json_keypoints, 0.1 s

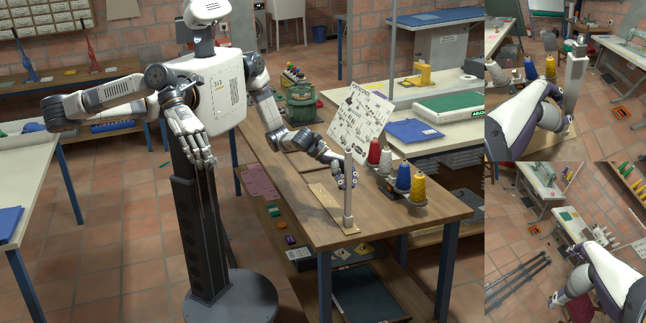R 359 -420 475, 0 -1 -100, 96 -29 0, 96, tips 15 -12 123, 21 106 124, 4 106 125, -13 107 122, -28 104 102. L 552 89 177, 49 -42 -76, -64 -76 0, 14, tips 15 -32 124, 23 -61 125, 6 -61 125, -10 -40 63, -21 -40 57. Base. Camera 1143 -1187 976, -57 69 -44, 80 59 -10
{"right": {"points": [359.2, -419.0, 595.4, 303.6, -402.7, 475.4, 414.5, -436.6, 475.4], "thumb": [15.0, -12.0, 123.1], "index": [21.1, 105.7, 124.2], "middle": [4.0, 106.3, 125.3], "ring": [-12.5, 106.7, 121.6], "little": [-28.1, 104.4, 102.2]}, "left": {"points": [492.9, 138.7, 268.6, 541.2, 75.6, 177.0, 563.3, 101.9, 177.0], "thumb": [15.3, -31.6, 123.8], "index": [23.5, -60.9, 125.2], "middle": [5.9, -61.0, 125.0], "ring": [-9.9, -40.2, 63.3], "little": [-21.0, -39.6, 57.1]}, "base": [0.0, 0.0, 0.000]}

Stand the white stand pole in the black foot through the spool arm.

{"right": {"points": [359.0, -419.0, 595.5, 303.4, -402.7, 475.5, 414.3, -436.6, 475.5], "thumb": [14.9, -12.0, 123.1]}, "left": {"points": [492.8, 138.8, 281.7, 545.5, 80.9, 190.1, 558.8, 96.7, 190.1], "thumb": [18.3, -57.7, 113.3], "index": [21.6, -47.5, 120.3], "middle": [5.6, -48.6, 119.2], "ring": [-9.9, -40.2, 61.0], "little": [-20.3, -39.7, 55.5]}}
